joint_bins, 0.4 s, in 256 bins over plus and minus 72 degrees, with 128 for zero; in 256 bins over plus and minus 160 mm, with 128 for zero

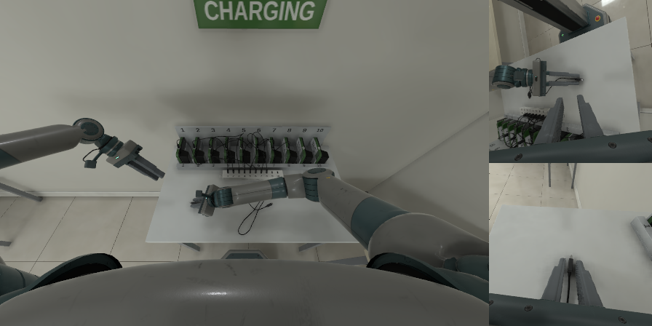R joints 46 6 -103 90 22 -37 -151, 415 248 18, 17 68 -72, 98 -21 4, 21. L joints 76 73 -101 105 117 -61 15, 457 353 219, -15 -55 -82, 0 83 -55, 28. Torso joints 913. Base. Head 0 56. Camera 126 3 806, 56 0 -83, 0 -100 0

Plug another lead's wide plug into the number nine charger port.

128 128 128 128 128 128 128 0 128 128 128 128 128 128 128 56 128 128 128 128 128 128
